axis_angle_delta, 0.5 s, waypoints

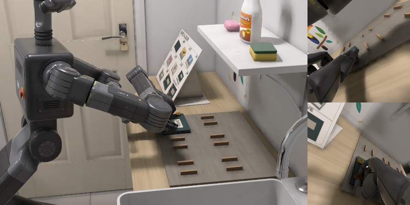R 478 -81 804, 0 0 -100, 89 -46 0, 9, tips 17 30 107, 18 63 109, 7 45 63, -10 42 56, -22 42 51. L 383 -179 768, 21 -5 -98, -95 20 -22, 30, tips 56 -104 74, 27 -144 97, 4 -154 101, -18 -145 97, -40 -123 85. Base. Camera -217 -1505 1560, 38 83 -40, 90 -43 -3

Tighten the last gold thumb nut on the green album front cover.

right position: 0.3 0.2 0.0; rotation: 0.00 0.00 1.00 54.0; gripper: 1.6; thumb: 0.0 -0.6 0.0; index: -0.1 0.5 0.0; middle: 0.0 0.0 0.0; ring: 0.0 -0.1 0.0; little: 0.0 0.0 0.0
left position: -0.2 0.2 -1.0; rotation: 0.21 0.98 -0.01 3.8; gripper: 1.5; thumb: 0.0 0.1 0.0; index: -0.1 0.0 0.0; middle: 0.1 2.4 2.1; ring: 0.0 0.0 0.0; little: 0.0 0.0 0.0
base: 0.0 0.0 0.0
